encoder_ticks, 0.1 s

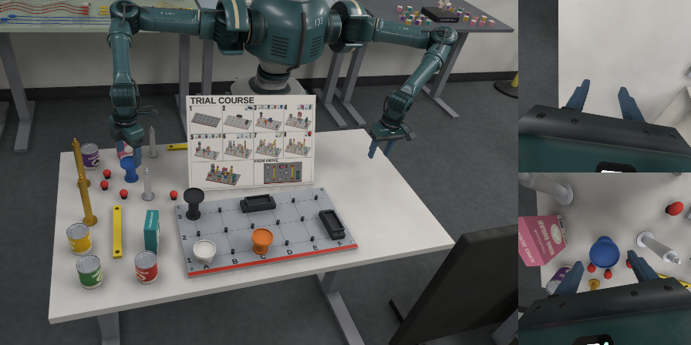R joints 73 101 -94 99 -90 70 -122, 291 -569 99, 0 0 -100, 87 50 0, 80. L joints 102 55 -123 114 -93 67 58, 402 254 100, -1 0 -100, 1 -100 0, 52. Torso joints 425. Base. Camera 1332 -577 934, -70 30 -65, 29 95 12
2881,3199,983,3174,1022,2841,657,80,3210,2676,649,3344,994,2805,2707,52,425,0,0,2048

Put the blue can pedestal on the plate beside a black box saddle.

2869,3188,968,3164,1021,2813,658,80,3210,2675,649,3344,994,2805,2707,52,425,0,0,2048
